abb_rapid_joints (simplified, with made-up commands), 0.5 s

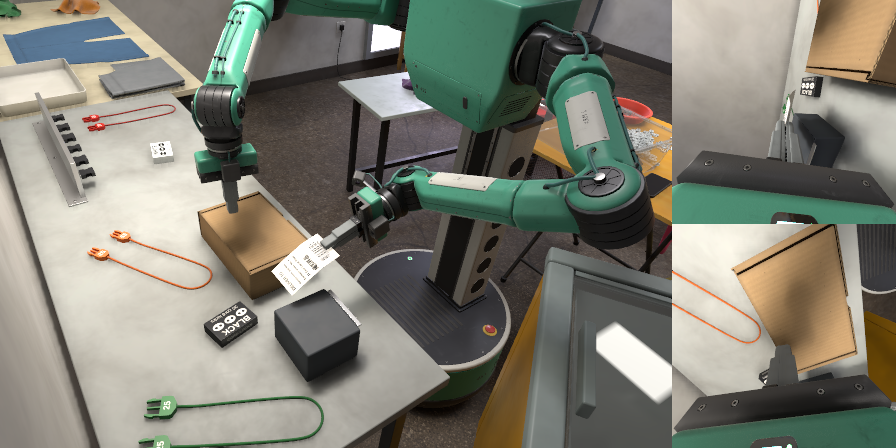R joints 100 5 -119 63 117 -65 -30, 709 13 153, 1 10 -99, -98 18 1, 0. L joints 80 48 -116 125 -13 -80 20, 601 207 148, 96 2 -28, -28 0 -96, 0. Torso joints 658. Base. Camera 1004 778 744, -46 -64 -62, -83 55 5
T_ROB_R: MoveAbsJ [100.2,5.4,-119.3,62.8,116.6,-65.2,-30.1], v10, fine, tool0;
T_ROB_R: g_MoveTo 0.0;
T_ROB_L: MoveAbsJ [79.7,48.1,-116.1,125.1,-13.4,-79.5,20.2], v10, fine, tool0;
T_ROB_L: g_MoveTo 0.0;
Set_torso [658.3];
Set_base [0.0,0.0,0.0];

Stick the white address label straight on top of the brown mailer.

T_ROB_R: MoveAbsJ [100.2,5.4,-119.3,62.9,116.6,-65.2,-30.0], v10, fine, tool0;
T_ROB_L: MoveAbsJ [76.6,28.5,-110.6,116.7,-6.3,-91.2,18.6], v300, fine, tool0;
T_ROB_L: g_MoveTo 0.2;
